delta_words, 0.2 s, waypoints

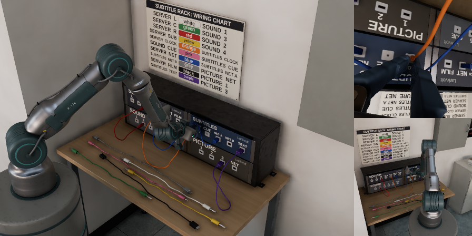R 70 989 1535, 47 44 77, -81 -14 58, 10. Base. Camera 1170, 0 52 85, 100 1 0

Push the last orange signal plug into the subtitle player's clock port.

R right 3 up 1 away 3 tipaway 0 close 2
